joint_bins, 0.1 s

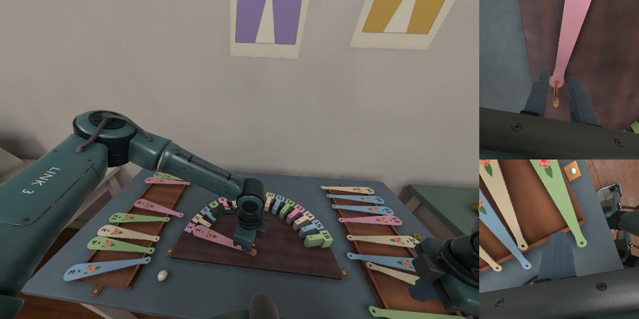R joints 117 94 -128 135 -99 84 -33, 283 -357 103, 0 -1 -100, -97 25 0, 0. L joints 99 13 -118 106 92 -63 165, 373 14 55, 0 0 -100, 97 -26 0, 25. Torso joints 386. Base. Camera 117 10 533, 82 10 -56, 11 -99 0

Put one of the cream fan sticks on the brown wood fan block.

128 128 128 128 128 127 128 0 135 136 129 135 133 126 126 57 129 128 128 128
